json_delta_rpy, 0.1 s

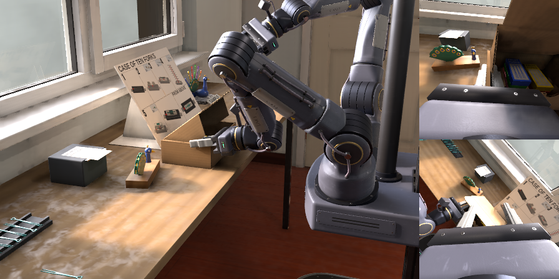R 418 -10 311, 70 46 -55, 71 -56 42, 64. L 492 110 76, 98 1 -21, 0 -100 -1, 11. Base. Camera -42 1397 553, 34 -89 -32, -94 -35 -1

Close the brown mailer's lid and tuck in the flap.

{"right": {"position": {"x": 5.8, "y": 6.1, "z": 2.2}, "rotation": {"roll": -1.5, "pitch": 0.5, "yaw": 2.0}}, "left": {"grip": 0.00}}
